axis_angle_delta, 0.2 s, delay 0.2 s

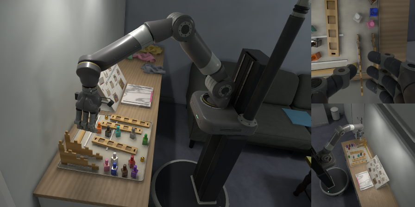R 683 158 1017, 1 5 -100, 32 95 5, 17, tips 0 -24 175, 30 17 178, 0 17 178, -30 17 178. Base. Camera 558 920 1687, -16 -81 -57, -99 10 13

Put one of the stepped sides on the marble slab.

position: 4.3 1.7 -1.4; rotation: 0.15 -0.09 0.99 3.6; gripper: 0.0; thumb: 0.0 0.8 -0.2; index: 0.0 -0.3 -0.1; middle: 0.0 -0.3 -0.1; ring: 0.0 -0.3 -0.1
base: 0.0 0.0 0.0
